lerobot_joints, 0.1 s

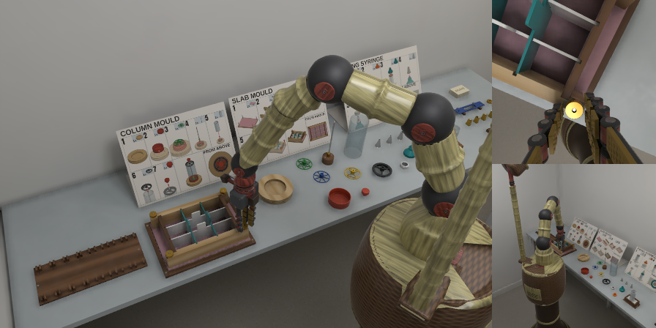R joints -16 28 41 85 0 26 -167, 563 150 99, 0 0 -100, 4 -100 0, 30. Torso joints 423. Base. Camera -61 899 1317, 46 -56 -69, -77 -64 0
{"j1.pos": -15.5, "j2.pos": 27.9, "j3.pos": 41.1, "j4.pos": 85.0, "j5.pos": 0.2, "j6.pos": 25.6, "j7.pos": -166.8, "grip.pos": 22, "t1.pos": 423.1, "forward.pos": 0.0, "left.pos": 0.0, "turn_left.pos": 0.0}

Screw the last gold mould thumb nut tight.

{"j1.pos": -15.6, "j2.pos": 27.9, "j3.pos": 41.1, "j4.pos": 84.9, "j5.pos": 0.2, "j6.pos": 25.7, "j7.pos": -166.6, "grip.pos": 9, "t1.pos": 423.1, "forward.pos": 0.0, "left.pos": 0.0, "turn_left.pos": 0.0}
